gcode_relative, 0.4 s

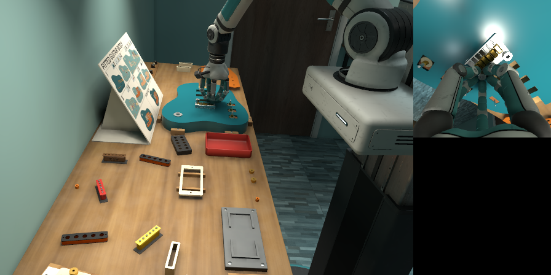R 344 -508 69, 0 0 -100, -22 -98 0, 20, tips 0 -18 147, 17 -6 146, 11 15 147, -10 15 147, -17 -5 146. Base. Camera 527 747 600, -12 -87 -49, -99 9 7

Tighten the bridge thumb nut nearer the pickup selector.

G91 G1 X0.3 Y0.4 Z-0.3 A0.0 B0.0 C44.7 S19.4
